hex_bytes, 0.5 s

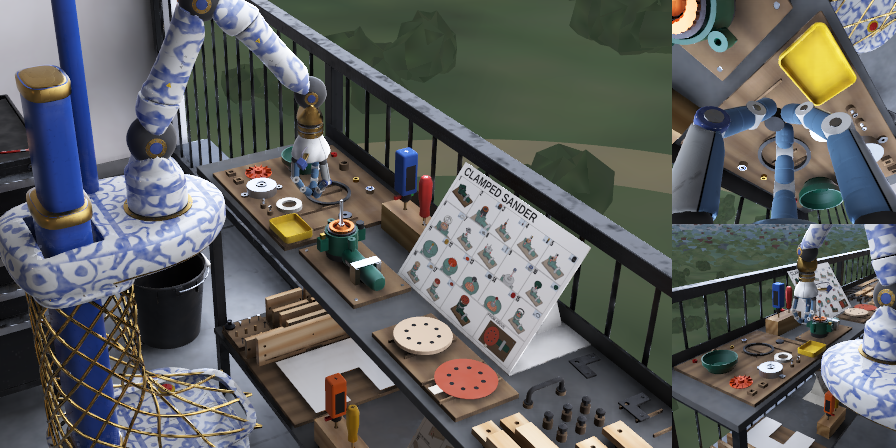R -58 1171 2178, 0 100 0, -74 0 67, 11, tips 0 -17 146, 5 3 145, -15 10 146. Base. Camera 1298, 0 50 86, 100 0 0

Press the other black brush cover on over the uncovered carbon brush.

B9F3BF7C081580672EFFF8007EC80383180C8187DC80A807800800800
